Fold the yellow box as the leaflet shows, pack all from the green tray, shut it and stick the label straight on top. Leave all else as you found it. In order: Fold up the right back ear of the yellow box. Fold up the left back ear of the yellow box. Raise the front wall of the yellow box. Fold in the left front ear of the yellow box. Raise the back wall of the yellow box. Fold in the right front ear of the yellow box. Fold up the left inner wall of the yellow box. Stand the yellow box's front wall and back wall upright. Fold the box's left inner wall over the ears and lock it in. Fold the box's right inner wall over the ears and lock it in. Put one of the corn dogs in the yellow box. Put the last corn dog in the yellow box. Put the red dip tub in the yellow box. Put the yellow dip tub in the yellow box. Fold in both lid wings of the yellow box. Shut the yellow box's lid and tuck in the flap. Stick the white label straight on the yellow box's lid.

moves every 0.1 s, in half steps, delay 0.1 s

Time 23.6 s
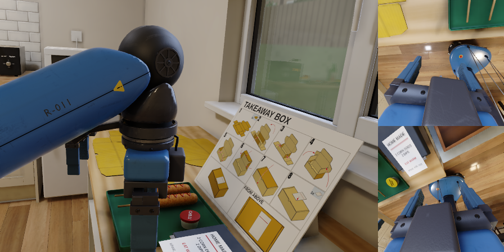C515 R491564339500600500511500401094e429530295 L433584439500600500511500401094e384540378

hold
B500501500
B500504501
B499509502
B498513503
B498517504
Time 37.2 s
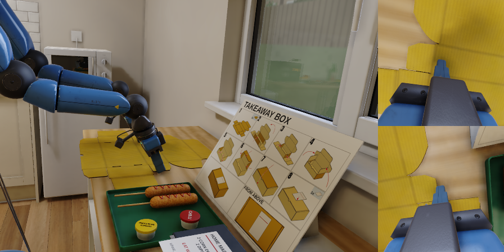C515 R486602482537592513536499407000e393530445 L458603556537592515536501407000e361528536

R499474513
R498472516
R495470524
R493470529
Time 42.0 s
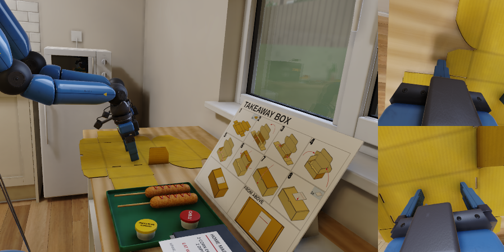C515 R456603515524597509536500407093e385530457 L449603578536592514536500407000e355530544

L511508494
L510506495
L510500495
L510492495
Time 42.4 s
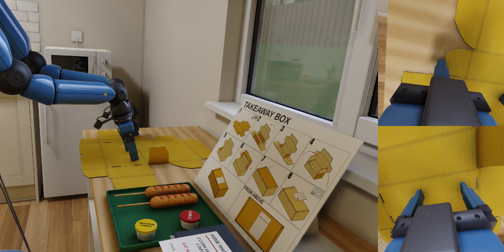C515 R456603515524597509536500407093e385530457 L449603577536592515536501407000e356530544

L511484494
L512478492
L513474488
L515472482
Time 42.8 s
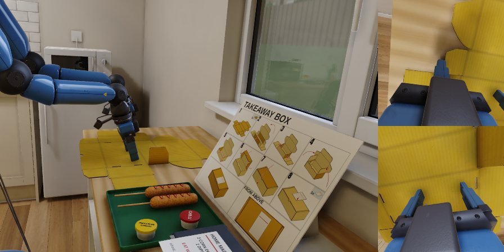C515 R456603515524597509536500407093e385530457 L449598576536592515536501407000e355530543

L518472477
L520476471
L521486467
L523496462
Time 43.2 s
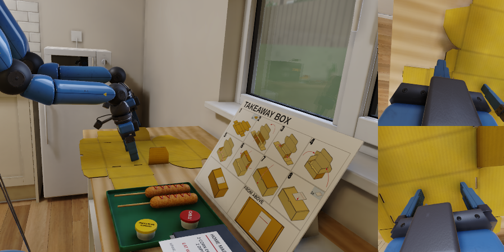C515 R456603515524597509536500407093e385530457 L451591571536592515536501407000e355530542

L526508454
L527512453
L524518454
L524522456
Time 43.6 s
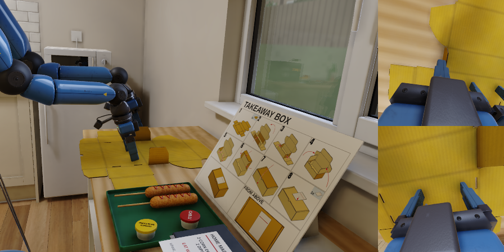C515 R456603515524597509536500407093e385530457 L456591561536592514536500407000e357530538

L521530461
L519538469
L514540480
L511538489
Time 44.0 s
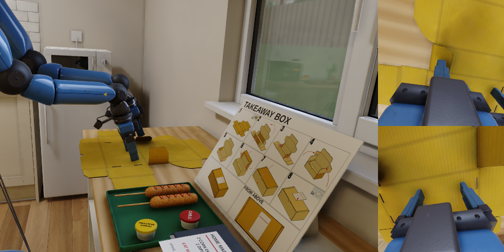C515 R456603515524597509536500407093e385530457 L459597552536592514536500407000e360528536

L508532497
L506522502
L498498506
L486478508
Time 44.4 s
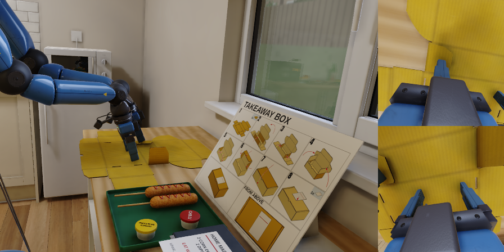C515 R456603515524597509536500407093e385530457 L459601551537592514536500407000e362527535

L460472499
L435476490500502500500
L426480491506522500500
L431480497511542498500
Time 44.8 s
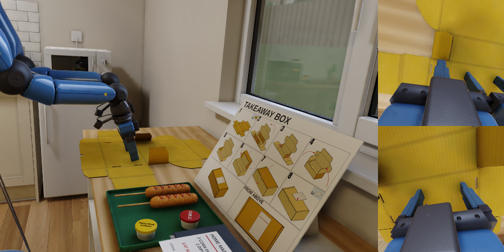C515 R456603515524597509536500407093e385530457 L447594550537592514533501406000e350533534

L433484496514552497500
L433490489516554498500
L435496479516554498500
L438502472515552495500
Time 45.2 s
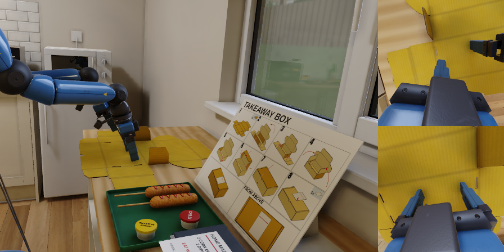C515 R456603515524597509536500407093e385530457 L431590547544589508495511401000e330539532

L442508462515552495500
L444512457514552497500
L443514454514552497500
L441516452514552497500
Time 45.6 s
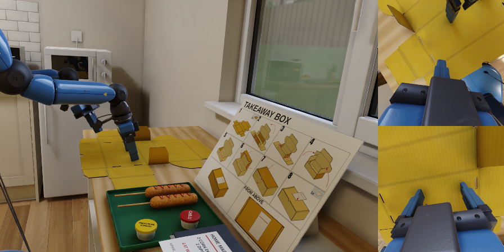C515 R456603515524597509536500407093e385530457 L417591538549587500458523412000e312540530

L441518452514552497500
L445522455514552497500
L454546463514552497500
L466564472512548496500
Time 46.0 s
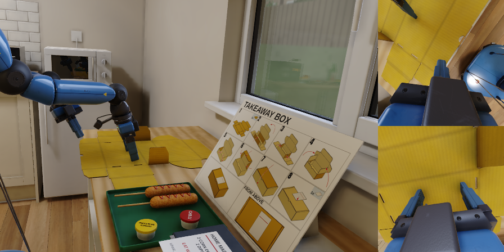C515 R456603515524597509536500407093e385530457 L403595527550586490429534439000e296539529

L484546487507528498500
L498518499
hold
hold
hold
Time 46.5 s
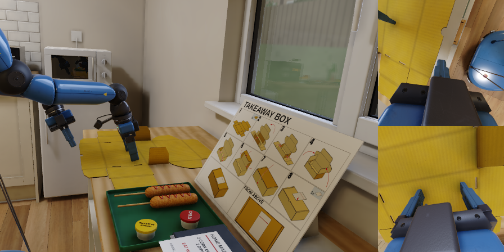C515 R456603515524597509536500407093e385530457 L399602524549586486420538453000e292538529

hold
hold
L507502505
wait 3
L511524504500502500500
L515542506
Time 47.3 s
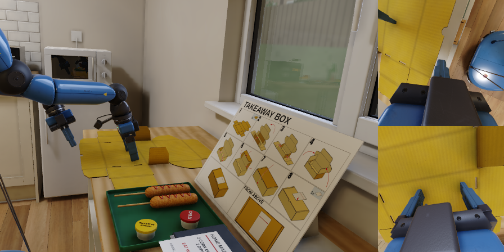C515 R456603515524597509536500407093e385530457 L399602524549586486420538454000e293538529

L518538509501500498500
L522522509
L521500508
L516480508500500500500
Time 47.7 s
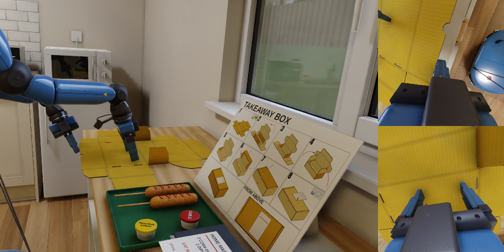C515 R456603515524597509536500407093e385530457 L402608526550585486420539454000e296539529

L520460510
L524450509
L534446511498500506500
L542446514496504511500
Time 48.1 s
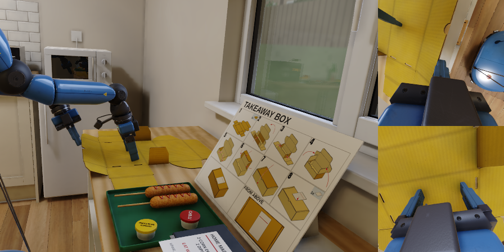C515 R456603515524597509536500407093e385530457 L404600527549586486420539455000e297539528

L553452518494506515500
L560462521494508521500
L565478527500508528500
L565490532507506531500
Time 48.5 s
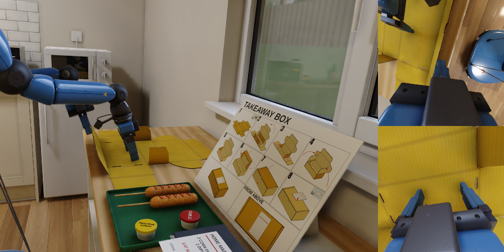C515 R456603515525596510536500407093e385530457 L414590530536591481413526458000e311540530

L561502530509504521500
L558514527
L549522523
L536522518502498501516
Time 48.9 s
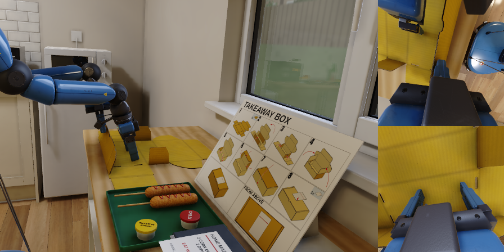C515 R456603515524597509536500407093e385530458 L425590535525596484409517461000e332539533

R499536497 L497508503504498501500
L455492489507500503538
L424496486513500505500
L415506497517500506540
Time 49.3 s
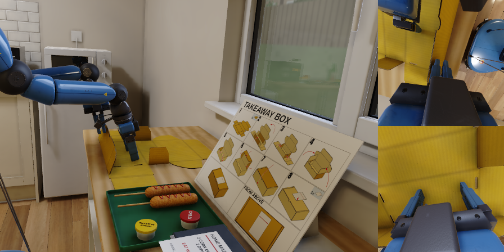C515 R456603515524597509536500407093e385530457 L420590534524596488409517462016e330539532

L413520526516500508537
L418532556516500508539
L432538570518500509500
L453538572516500508500
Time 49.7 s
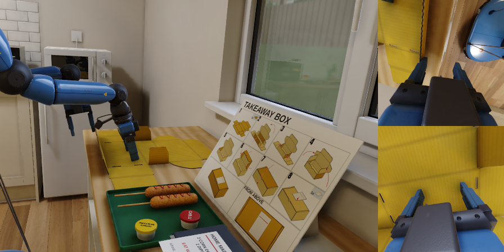C515 R456603515524597509536500407093e385530458 L401594541519598500408518464073e313540530

L491526557509500504500
L521520540505498504500
L542520531
L550522526500496506490
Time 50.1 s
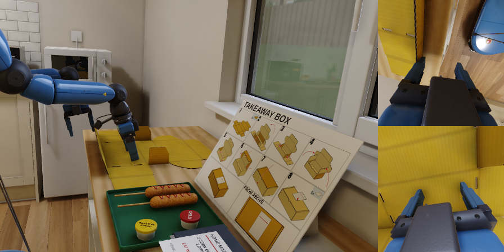C515 R456603515525596510536500407093e385530458 L400596551519598507408521467076e311540529

L553524514
L553524501498496510478
L561514487
L564500473500498504460
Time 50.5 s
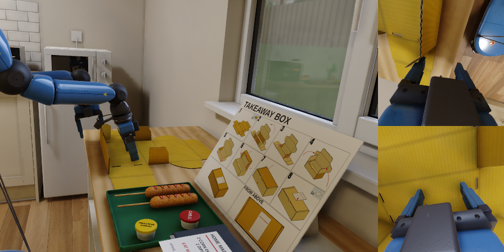C515 R456603515525596509536500407093e385530457 L410599552517598506408518465075e321540531

L558498462499500502500
R506504500500500500500 L492504510
L471506525500500500500
hold
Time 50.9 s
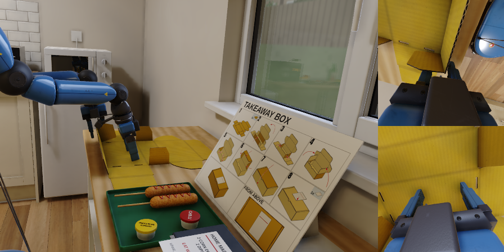C515 R457603515524597509535500406093e385531457 L413599551516599507408517465036e327540532

hold
hold
hold
hold
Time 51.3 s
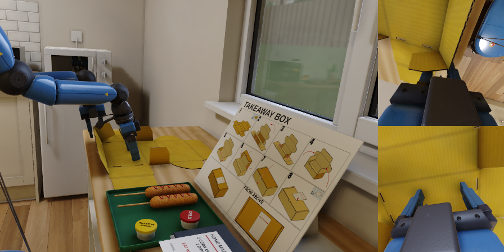C515 R457603515525596509535500407093e385530457 L413599551517598507408518465036e325540532

hold
R498506499 L500502500500500500530
R498512499
R498520499
R499526497 L507500498499502502500
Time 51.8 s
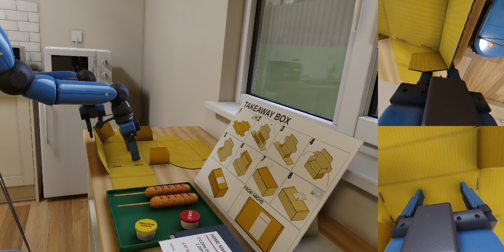C515 R457603515525596509535500407093e385530457 L413599551517598507408518465041e325540532

R499532497 L514500497
R499534497 L523500496499504502488
L528500494499504502470
L535500481
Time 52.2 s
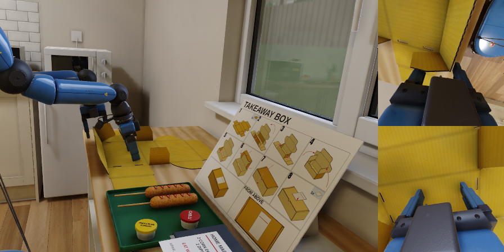C515 R457603515525596510535500407093e385530458 L415598550516598506407517466066e328539532

L538498468500500500460
L532496463500500500469
L524494466498500499480
L516494470
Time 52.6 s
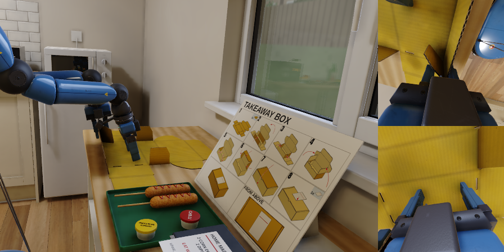C515 R457603515525596509535500407093e385530458 L421597544516599506407517467023e333539532

L510494474
L507496481
L506498490
L506502496
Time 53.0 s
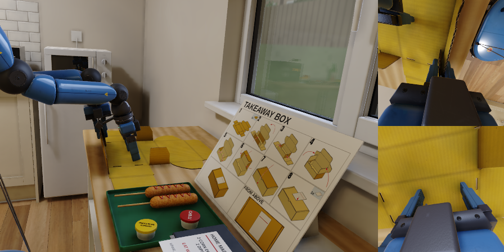C515 R457603515525596510535500407093e385530458 L422595538517598506407518467017e334538531

hold
hold
L506504502499500502494
hold
hold
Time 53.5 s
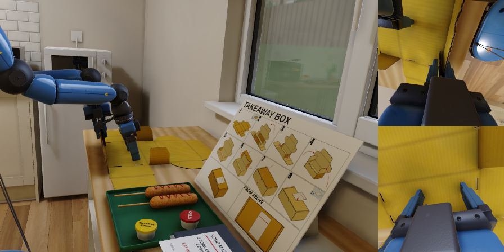C515 R457603515525596510535500407093e385530458 L422595537516599506407517467017e334538531

hold
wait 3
L506504502500500500508
hold
hold
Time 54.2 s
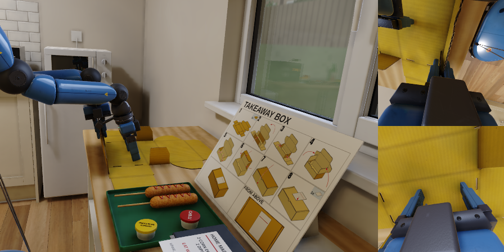C515 R457603515525596510535500407093e385530458 L422595537516598506407517467014e334538531

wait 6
L505504504
hold
hold
L505494504499500502510
L504480506499500502512
L508464507
L513452511500502500510
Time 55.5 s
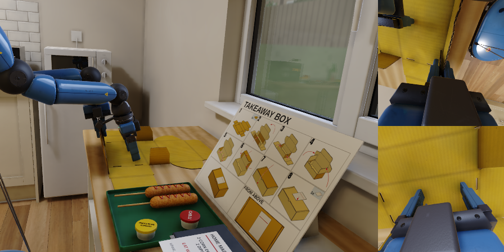C515 R457603515525596509535500406093e385530458 L422593537516599506407517467013e333539531

L537440527501502496500
L562434545502500494492
L590456556504500491500
L610486560506500485483
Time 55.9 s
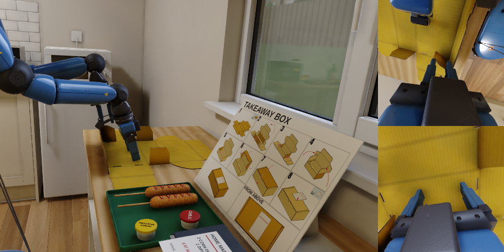C515 R457603515525596510535500406093e385530458 L428580542519598506408520468027e340537532

L620496561506500483500
L620498561507500481491
L617502563507500481500
L612512558506500483500
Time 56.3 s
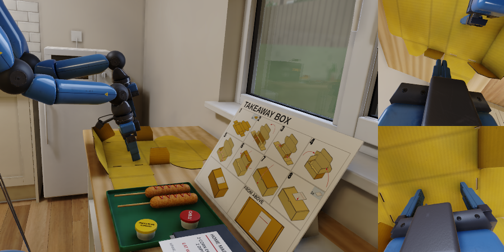C515 R457603515525596509535500406093e385530458 L452577555531595511411533469000e357530537

L592538544504500489500
L566566528500500494500
L545566517500500496500
L524538509
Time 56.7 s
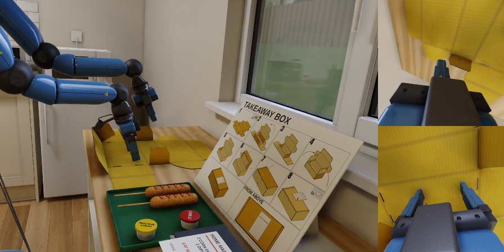C515 R457603515525596509535500406093e385530458 L471583565539591514414541470000e372519542

hold
hold
hold
hold
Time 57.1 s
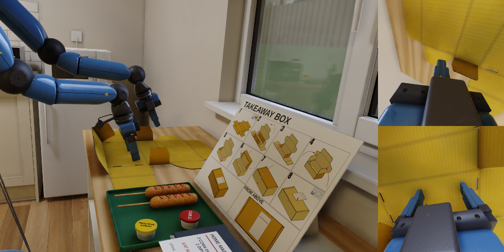C515 R457603515525596509535500406093e385530458 L474587566540591514414542470000e375517542

L506508502
L506510502
hold
hold
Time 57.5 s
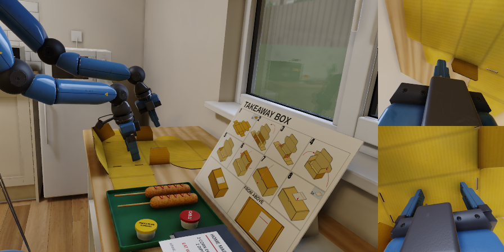C515 R457603515525596509535500406093e385530458 L474588566540591514414542470000e375517542

hold
L507534505502498501500
L510558506503498499500
L501548503499500502500
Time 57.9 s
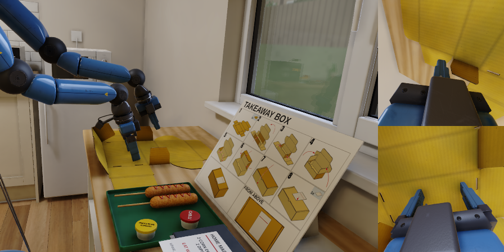C515 R457603515525596510535500406093e385530458 L474592566540590515415543470000e376515543

L490522498498500506500
L482502495496500509500
L479488492496500509500
L475484492496500509500
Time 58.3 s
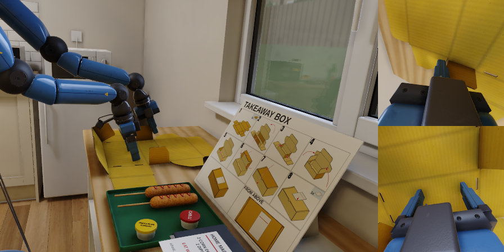C515 R457603515525596509535500406093e385530458 L471594565537592513413539469000e377515543

L473484492496500509500
L471484491497500507500
L468486488
L465488486499500502500
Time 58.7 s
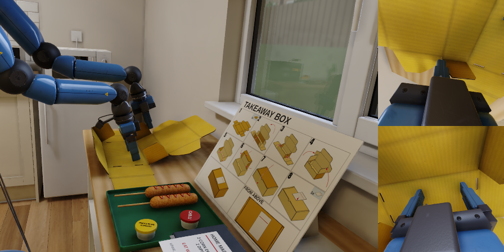C515 R457603515525596509535500406093e385530458 L466589563533594512412535469000e370521541

L463494486500500500500
L462500487501500498500
L460504487501502498500
L460510487501502496500
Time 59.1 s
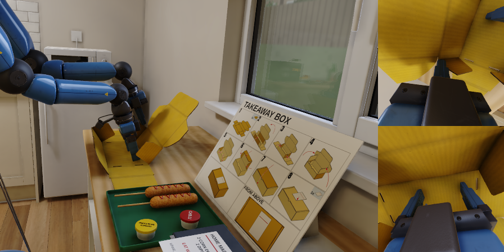C515 R457603515525596509535500407093e385530458 L458585561537592514414540469000e360528539

L460514487501500496500
L462518487501500498500
L464520488500500500500
L468522490
